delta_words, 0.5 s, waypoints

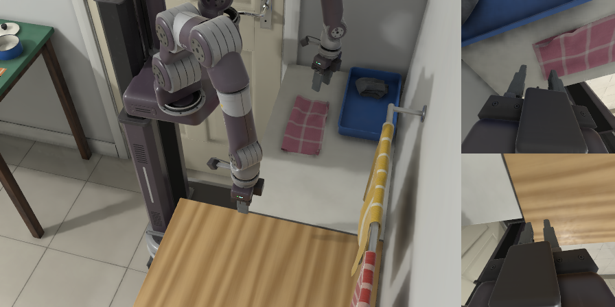R -8 1133 817, -2 100 7, -27 6 -96, 24. L 259 1193 1354, -11 99 -5, -68 -12 -73, 47. Base. Camera 2070, -3 75 66, 100 4 0

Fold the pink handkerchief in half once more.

R left 89 up 14 near 95 tipnear 4 cw 21 L left 14 down 4 near 10 tipaway 3 ccw 24 B500500500
